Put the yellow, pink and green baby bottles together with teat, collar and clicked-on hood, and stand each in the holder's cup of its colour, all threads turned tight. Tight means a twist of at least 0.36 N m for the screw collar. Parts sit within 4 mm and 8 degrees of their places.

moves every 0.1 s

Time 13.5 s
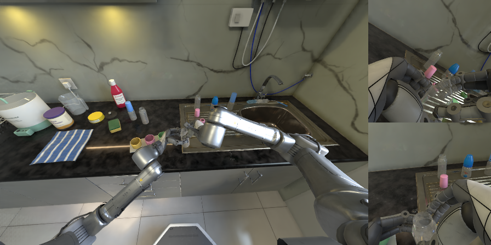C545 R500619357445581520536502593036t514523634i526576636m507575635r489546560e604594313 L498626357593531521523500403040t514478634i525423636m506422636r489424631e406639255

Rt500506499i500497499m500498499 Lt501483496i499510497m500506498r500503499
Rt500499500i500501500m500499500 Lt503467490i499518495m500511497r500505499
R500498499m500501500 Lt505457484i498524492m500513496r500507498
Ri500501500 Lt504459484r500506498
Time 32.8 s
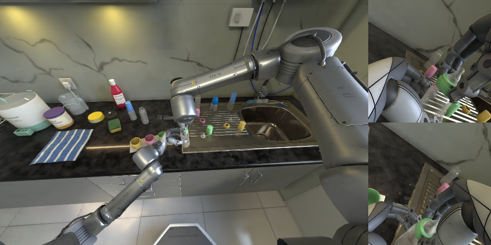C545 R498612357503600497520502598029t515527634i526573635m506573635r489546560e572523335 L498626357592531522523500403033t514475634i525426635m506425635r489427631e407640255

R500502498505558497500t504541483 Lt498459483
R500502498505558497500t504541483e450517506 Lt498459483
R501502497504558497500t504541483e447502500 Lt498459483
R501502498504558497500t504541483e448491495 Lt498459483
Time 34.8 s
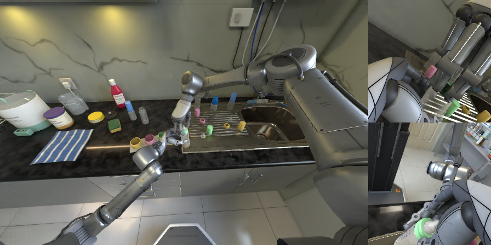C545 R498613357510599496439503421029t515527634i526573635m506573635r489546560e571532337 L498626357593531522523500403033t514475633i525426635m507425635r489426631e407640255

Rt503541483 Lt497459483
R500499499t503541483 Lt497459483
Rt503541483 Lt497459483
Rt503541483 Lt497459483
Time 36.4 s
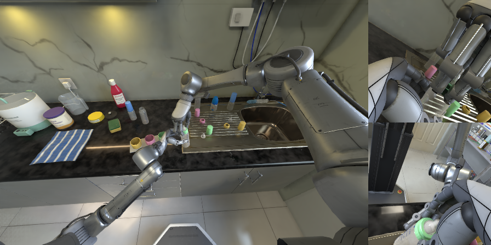C545 R498613357509599496442502418034t514525634i527575636m506575635r489546560e570533338 L498626357592531522523500403033t514475634i524426635m507425635r489426631e407640255

R500501499499496500500t499495500i500505500m500505500r500499501 Lt497459483
R501500498499495501500t499492500i499510499m500510500r500498505 Lt497459483
R500499498499487501500t498490500i499511499m500510500r500499507 Lt497459484
R500499498498474502500t499495500i499506500m500506500r500500507 Lt497459484
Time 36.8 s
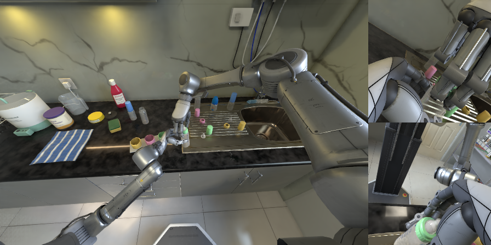C545 R498613357509600495455500411052t513516633i526585635m506585635r489545565e567534338 L498626357592531522523500403033t514475634i524426635m507425635r489426631e406640255

R500499499496459502500m500501500r500499506 Lt497459484
R500500499495448502500r500499504 Lt497459484
R500499498495443502500i500499500r500499503 Lt497459484
R500499498496441502500 Lt497459484
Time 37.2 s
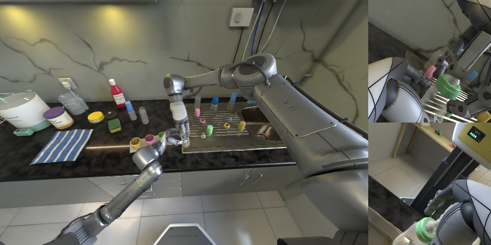C545 R498613357507600494528492404053t513516634i525585635m506585635r489544571e551537339 L498626357592531522523500403033t514475634i524426635m507425635r489426631e407640254

R501498498496441502500e458487494 Lt497459484
R501498498496441502500 Lt497459484
R501498499496441502500 Lt497459484
R501498499496440502500 Lt496459484
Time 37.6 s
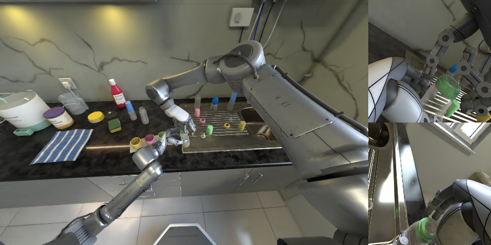C545 R498613357507600495591491459053t513516634i526585635m506585635r489544571e538530337 L498626357593531522523500403033t514475634i524426635m507425635r489426631e407640255

R502498499496440502500 Lt496459484
R502498500495441502500 Lt496459484
R501499500495441502500e508470494 Lt496459484
R501499500496441503500 Lt496459484
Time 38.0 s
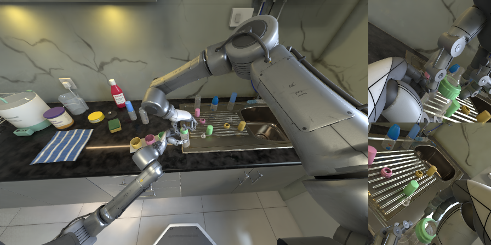C545 R498614357509599494590495543053t513516634i526585635m506585635r489544571e539518334 L498626357593531522523500403033t514475634i524426635m507425635r489426631e407640255

R501498499496441503500 Lt496459484
R501498499495442503500 Lt496459484
R501498499495442503500 Lt496459484
R501499499495442504500e548487496 Lt496459484
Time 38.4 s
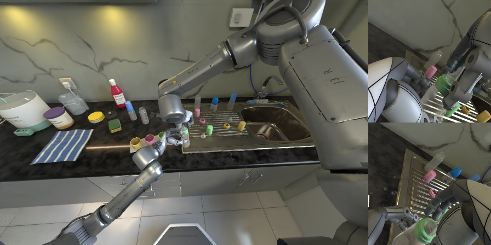C545 R498614357510599494526503596053t513516634i526585635m506585635r489544571e552509333 L498626357593531522523500403033t514475634i524426635m507425635r489426631e407640255

R501499499495442504500 Lt496459484
R501499499495442504500 Lt496459484
R501499499495449504500 Lt496459484
R501499500496458504500e536505495 Lt496459484
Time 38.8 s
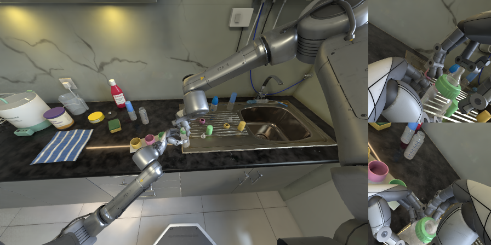C545 R498614357510599495457509590053t513516634i526585635m506585635r489544571e572507330 L498626357592531522523500403033t514475634i524426635m507425635r489426631e406640255

R501498500498473503500 Lt496459484
R500498500499489502500 Lt496459484
Lt496459484
Lt496459484
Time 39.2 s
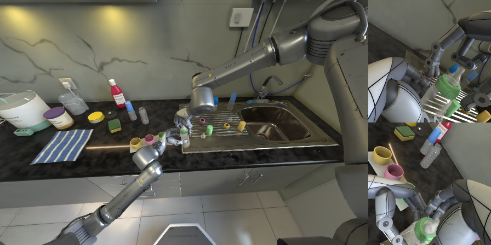C545 R498613357509599495436510576053t513516634i526585635m506585635r489544571e577507329 L498626357592531522523500403033t514475634i524426635m507425635r489426631e407640255

Lt496459484
Lt496459484
Lt496459484
R501500499 Lt496459484
Lt496459484
Lt496459484
Lt496459484
Lt496459484
Rt500502500i500498500m500498500 Lt496459484
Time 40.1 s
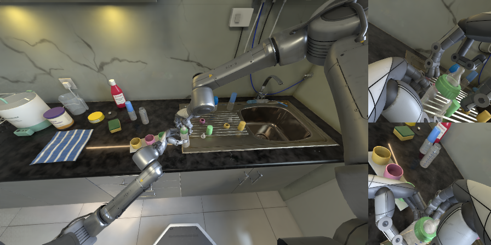C545 R498614358509599495436510577053t513516634i526585635m506585635r489544571e578508329 L498626357592531522523500403033t514475634i524426635m507425635r489426631e407640255

R500498497503501500500t501505501i500495500m500495500 Lt496459484
R499497496505502501500 Lt496459484
R499497497503503501500t501504500i500495500m500495500 Lt496459484
R500498498501503500500t501504500i500495500m500495500 Lt495459484
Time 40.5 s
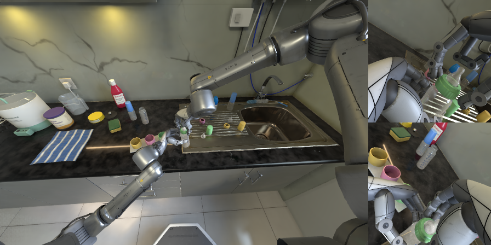C545 R498613357508600498439506579042t514521634i526579635m506579635r489544571e577507329 L498626357592531522523500403033t514475634i524426635m507425635r489426631e407640255

R500499499501503500500t501504500i500495500m500495500 Lt495459484
R500500499501503500500t501504500i500495500m500495500 Lt495459484
R500500499500503500500t501504500i500495500m500495500 Lt495459484
R500499499500504500500t500499500i500495500m501500500 Lt495459484
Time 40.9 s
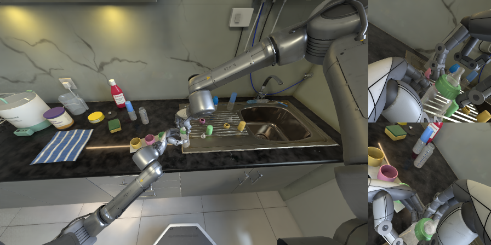C545 R498613357508600499442505581035t514524634i526574636m506575636r489544571e577507329 L498626357592531522523500403033t514475634i524426635m507425635r489426631e407640255

R501499499501509500500t500502500i500499500m500499500 Lt495459484i498522493
R501500498501518500500t502519496i499492498m500492497r500500498e486500503 Lt495459484
R500500498502535499500t504535489i498486496m499484494r500500497 Lt495459484
R500500498504550499500t503533489i498485495r500500497 Lt495459484
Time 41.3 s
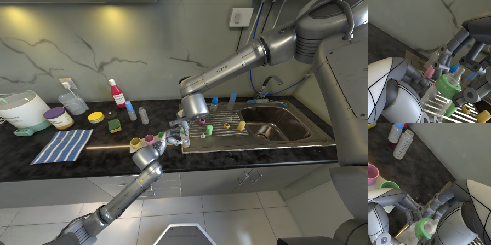C545 R498613357507600498476504597031t515527634i526573636m506574635r489544569e571507331 L498626357592531522523500403033t514475634i525426635m507425635r489426631e406640255

R499499499505558498500t504535487i497482494m499483493r500500497e448509509 Lt495459484
R500499499505559498500t504538485i497480493m500481492r500500497 Lt495459484
R500500498505559498500t504540483i497479493m500480491r500500497 Lt495460484
R501500498505559498500t504540483r500501497e457520505 Lt495459484
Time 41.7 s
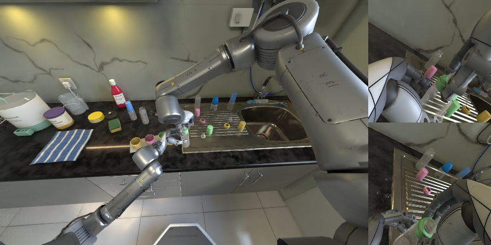C545 R498613357507600499558497582030t515527634i526573635m507573635r489544565e552512334 L498626357592531522523500403033t514475634i525426635m507425635r489426631e407640255

R501500498505559498500t504540483r500501497 Lt495459484
R501500498505559498500t504539483r500501497 Lt495459484
R501500498504559499500t504539483r500501497 Lt495459484
R501500498504558499500t504539483e483521502 Lt495459484
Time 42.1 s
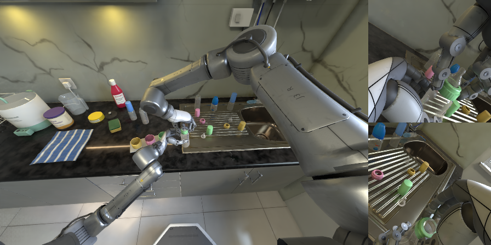C545 R498613357508600499599493509029t515527634i527573635m507573635r489545561e540522336 L498626357592531522523500403033t514475634i525427635m507425635r490426631e407640255

R501500498504558499500t504539484r500501498 Lt495459484
R500499498505558500500t504539484r500501499e500521504 Lt495459483
R501500498505558500500t504539484 Lt495459483
R502500499505558500500t504539484 Lt495459483m499512496
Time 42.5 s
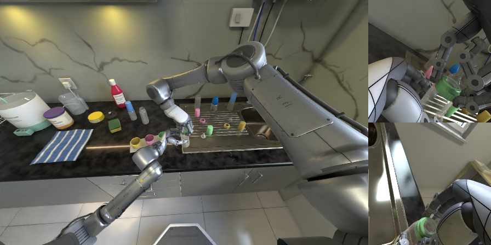C545 R498613356508600499572493431030t515527634i527573635m507573635r489546560e540530337 L498626357592531522523500403033t514476634i525427635m507425635r490427631e407640255

R502500499504558500500t504540484 Lt495459483
R501500499504556500500t504540484 Lt495458483
R501499498504549500500t504540483m499481492 Lt495459483m500512496
R501499498503540501500t504540483 Lt495459484
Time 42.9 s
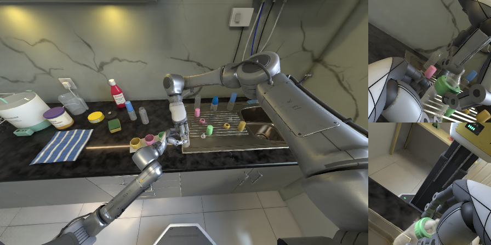C545 R498613356509600499512498401029t515527634i527572635m507573635r489547560e552536339 L498626357593531522523500403033t514475633i525427635m507425635r490426631e406640255

R501499498503531501500t504540483 Lt495460484
R501500499502523501500t504540483 Lt495460485m499514495
R501500499501514501500t504540483 Lt495461485i497523492
Rt504540483 Lt495461485
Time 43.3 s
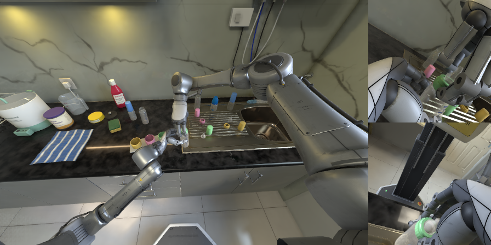C545 R497613357508600498479500402029t515527634i528572635m507573635r489547560e561537339 L499626357593531520521501402031t515474633i525427636m507425636r490424631e405639256

Rt504540483 Lt494462485
Rt504540483 Lt494462485
Rt503529490i496486495m500486495 Lt494462485
R502499498501502500500t501509498i499496499m500496499 Lt494462485
R502499499502503500500t500499500i500501500m499500500 Lt494462485
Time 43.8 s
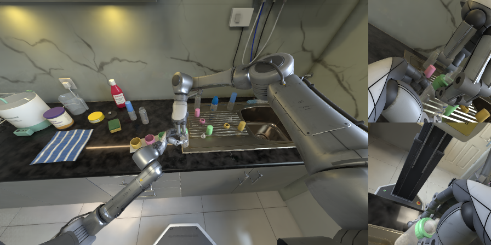C545 R497613356508600498478499402030t515526634i527572635m507573635r489547560e561537339 L499626357593531521522500402031t515474633i526427636m507425636r490424631e406639255

R502499499502504500500m499501500 Lt494462485
R501499499501504500500i500502500 Lt494462485
R501500499501503500500t500500499m501500500 Lt494462485i498521492r500507498
R501500499501502500500t500498499i500504500m501502499 Lt492469490i498516495m499510496r500506499
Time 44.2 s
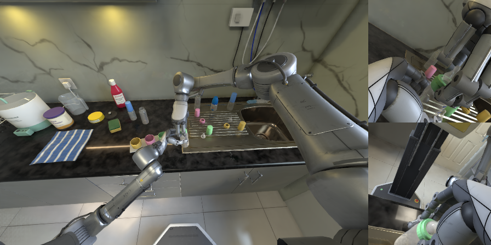C545 R497613357508600498473501404034t514525634i528574635m506576635r489547560e563537339 L498626357592531522523500403031t515474633i525428635m507425636r489425631e406640255

R501499499501502500500t499494499i499507500m501506499r500499504 Lt491474492i498513496m499509496r500505499
R503497498t499492500i499509500m500510499r500497507 Lt492469490i498515495m499510496r500506499
R508490497500498500500t498491501i499511500m500514500r500497507 Lt491472491i499513496m500509497r500505499
R515482496500491499500i499508500m500509500r500498506 Lt491472491
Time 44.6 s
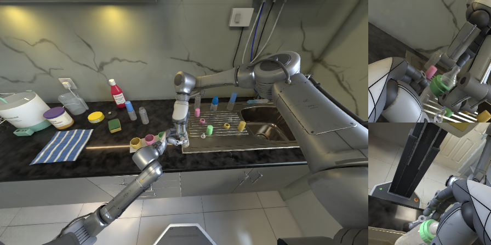C545 R499612356508600499472501404051t513517633i527583635m507587635r489544566e565535338 L498626357592531522523500403032t514475633i526429635m507425635r489425631e407640255

R525478496500476496500m500502501r500500504 Lt491472491i498512496
R532478498500462494500m500497500r500500503 Lt491472491
R534481502500454492500r500500502 L500502499501500500500t491472491
R534484506501451491500m500498500 L500504499501500501500t491472492
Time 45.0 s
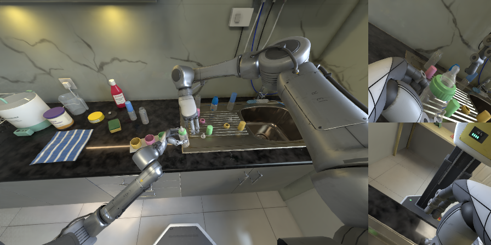C545 R511603356514599505519502402058t512514634i526588635m507588635r489543571e563527337 L498627357593531522523500403032t515475633i525428635m507425635r489425631e407640254

R533488510503450491500 L500506499501500502500t491472492
R533490513505450492500 L501506499501500502500t491472492
R533494517506449493500 L501506499501500502500t491472491
R532497521506449493500e511473490 L501506498501500502500t491472491
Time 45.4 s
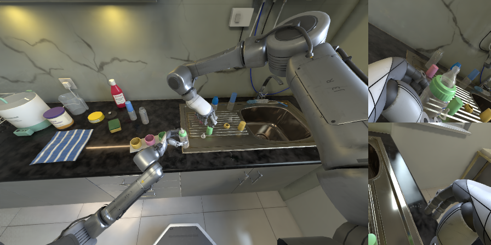C545 R523600362515597520573503432058t512514634i526588635m507587635r489543571e564515334 L498629357592533523523502403032t514475633i525428635m507425635r489425631e407640253

R529501525507450495500e518475489 L501505499500500502500t491472491
R527504527508450496500 L501504499500500502500t491472491
R525509528508450498500 L501502499t491472491
R523514528508449500500 L500503499t492470490i498513496m499510496
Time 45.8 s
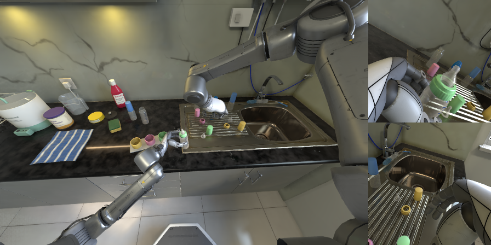C544 R536602375497593537600501507058t512514634i526588635m507587635r489543571e575507330 L498631357591535523523503403032t514475633i525428635m507425635r489425631e407640254

R520518527508449501500 Lt493466488i498516495m499511496r500506499
R518523525508449502500e553507483 Lt494462486i498518494m499512495
R515529520507449504500e555516482 Lt494461485i498520493m499513495r501507498
R513533514505450505500e553524482 Lt494461485
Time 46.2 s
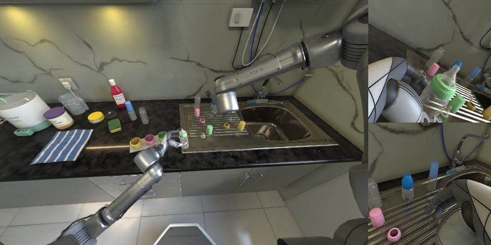C544 R541611386467588533569500572058t512514634i526588635m507587635r489543571e596509323 L498631357591535523523503403031t515474633i526428635m507425635r489425631e407640254

R510538504504453506500e549534484 Lt494461485
R508539496503459505500e544543486 Lt494461485i497519494
R505533492502473504500e533543490 Lt494461485
R502524492502487502500e522535493 Lt494461485
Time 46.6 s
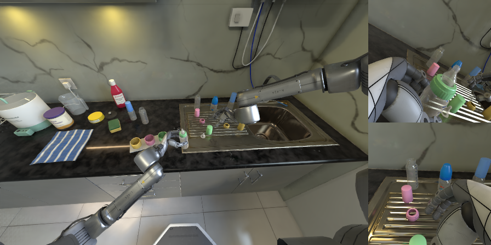C544 R543625386449585512523500597058t513514634i526588635m507587635r489543571e613524317 L498631357591535523523503403031t515474633i526428635m507425635r490425631e406640254

R499512494501495501500 Lt494461485
L498502499t494461485
Lt494461485
Lt494461485
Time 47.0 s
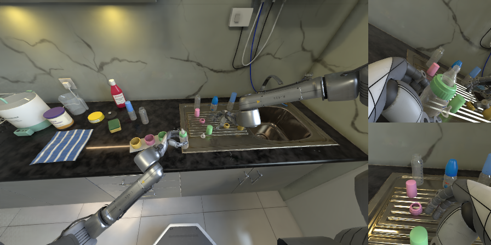C544 R544630384447584509516499599058t513514634i526588635m507587635r489543571e616528317 L498631357591535523523503403031t515474633i526428635m507425635r490425631e407640254

Lt494461485
Lt494461485
R498499500 Lt494461485
Lt494461485
Lt494461485
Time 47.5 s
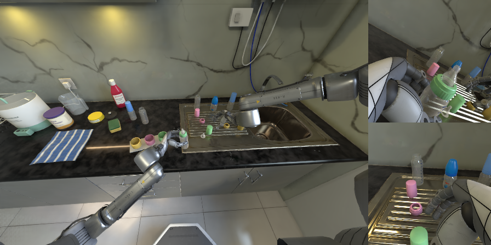C544 R543630385447584509516499599058t513514634i526588635m507587635r489543571e615528317 L498631357591535523523503403031t515474633i526428635m507425635r490425631e407640254

Lt494461485
Lt494461485
Lt494461485
R496506500t501504500i500496500m500496500 Lt495461485
R493517501t501505500i500495500m500495500e501523504 Lt495461485
R491523501i500495500m500495500e501532505 Lt495461485
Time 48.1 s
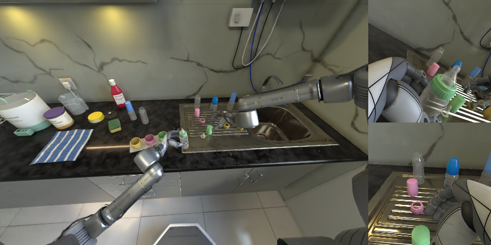C544 R542633385447584509516499599052t513516634i526585635m507584635r489543571e615532318 L498631357591535523523503403031t515474633i526429635m507425635r490425631e407640254

R492522501t501504500i500495500m500495500e500530504 Lt495461485
R494516500500500500500t501504500i500495500m500495500e501525502 Lt495461485
R496511499t501504500i500495500m500495500e501519501 Lt495461485r500506499
R497505500t501504500i500495500m500495500e500512501 Lt495461485i497520493
